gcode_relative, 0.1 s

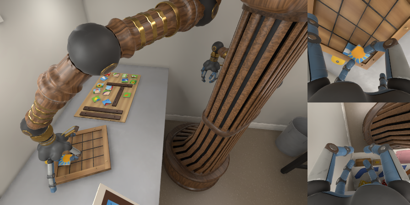R 265 -241 23, 0 0 -100, 1 100 0, 50, tips 0 -35 178, 35 0 179, 0 35 179, -35 0 179. L 152 915 55, 1 0 -100, -50 -86 0, 45, tips 0 33 163, 136 0 165, 0 -31 163, -136 0 165. Base. Camera -362 755 785, 59 -41 -70, -56 -83 2

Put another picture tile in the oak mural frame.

T1 G91 G1 X0.0 Y0.0 Z0.0 A0.0 B0.0 C0.0 S49.3
T2 G91 G1 X-8.7 Y7.5 Z-3.4 A0.0 B-0.1 C3.7 S41.6
